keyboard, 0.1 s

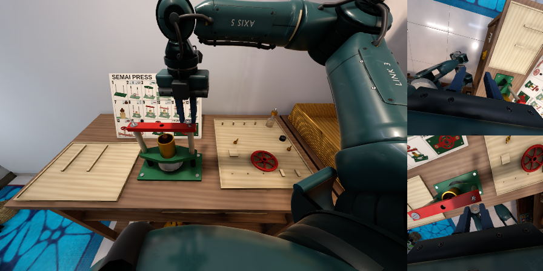R -44 214 310, 1 100 1, 100 -1 -9, 21. L -368 166 78, 0 100 0, 1 0 100, 42. Base. Head -24 42. Camera 466, 0 67 74, 100 0 0

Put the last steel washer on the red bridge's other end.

R> f1 w3 x3
